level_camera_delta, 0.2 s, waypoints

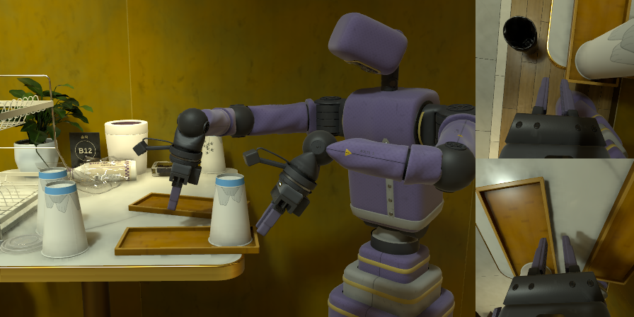R -140 312 1025, -26 96 -1, -3 0 100, 24. L 47 311 870, -57 82 -2, -3 0 100, 18. Camera 378, 0 21 98, 100 0 0

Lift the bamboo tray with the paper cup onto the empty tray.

R504503496500500500500 L492504511
